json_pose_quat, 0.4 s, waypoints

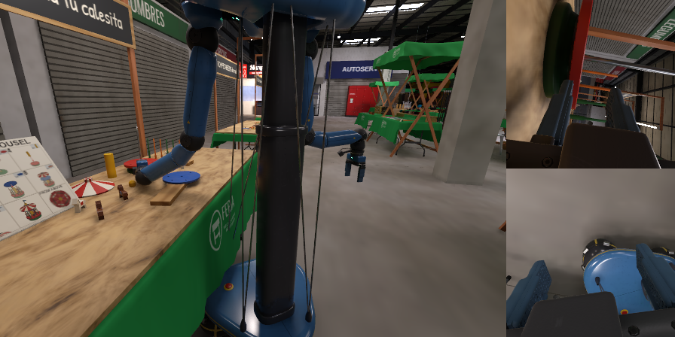R 42 -562 771, 0 0 -100, -98 18 0, 94. L 515 476 826, 100 5 0, 0 -1 100, 38. Base. Camera -824 428 1168, 87 -40 -28, -41 -91 1
{"right": {"position": [0.042, -0.562, 0.771], "rotation": [0.002, 0.641, -0.768, 0.001], "gripper": 0.094}, "left": {"position": [0.515, 0.476, 0.826], "rotation": [0.485, 0.489, 0.511, 0.514], "gripper": 0.038}, "base": [0.000, 0.000, 0.000]}

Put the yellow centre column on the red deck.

{"right": {"position": [0.041, -0.563, 0.771], "rotation": [-0.001, 0.645, -0.764, 0.001]}, "left": {"position": [0.501, 0.501, 0.861], "rotation": [0.387, 0.621, 0.430, 0.528], "gripper": 0.078}}
